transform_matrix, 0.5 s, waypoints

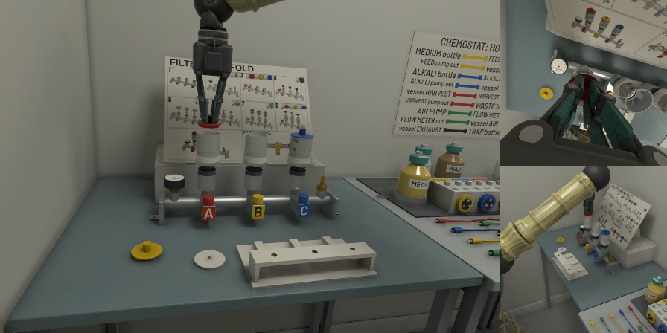R 826 -152 258, 0 0 -100, -49 -87 0, 11. Camera 227 265 362, 70 -65 -29, -66 -75 8
matrix: 0.873 -0.488 0.003 0.826 -0.488 -0.873 0.004 -0.152 0.001 -0.005 -1.000 0.258; gripper: 0.011

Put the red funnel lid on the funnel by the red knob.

matrix: 0.873 -0.488 0.003 0.823 -0.488 -0.873 0.004 -0.150 0.001 -0.005 -1.000 0.246; gripper: 0.008
